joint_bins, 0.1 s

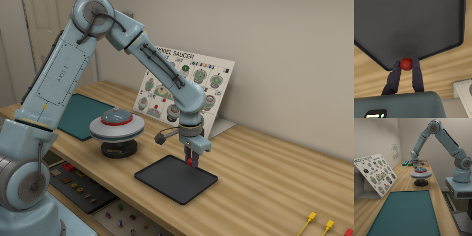R joints -12 35 -38 113 19 50 -45, 504 -126 46, 0 0 -100, 23 97 0, 24. Torso joints 431. Base. Camera -133 -666 552, 67 62 -41, 68 -74 0

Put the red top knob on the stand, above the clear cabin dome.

123 122 129 130 121 130 125 0 128 128 128 128
